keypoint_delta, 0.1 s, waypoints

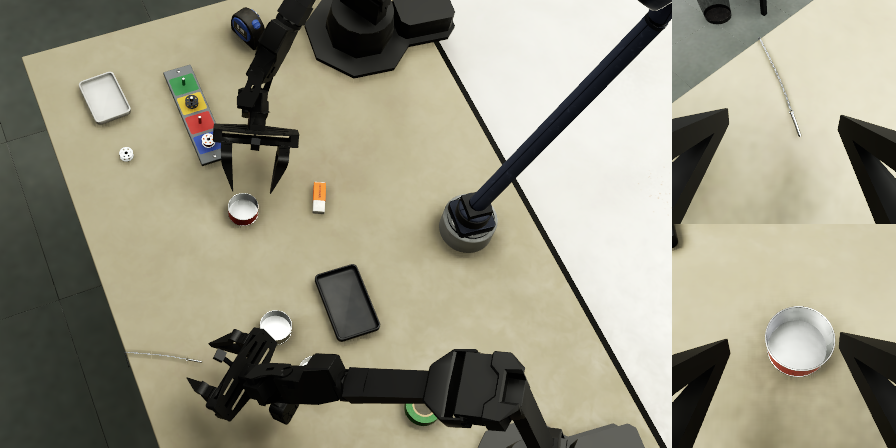R -10 1588 869, -4 70 -72, -100 -7 -1, 66. L -74 1586 532, -66 66 35, 47 0 88, 66. Camera 2445, 8 89 45, 100 -9 0

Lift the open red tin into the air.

R500500500500500500500500500 L500499499497500495504501508
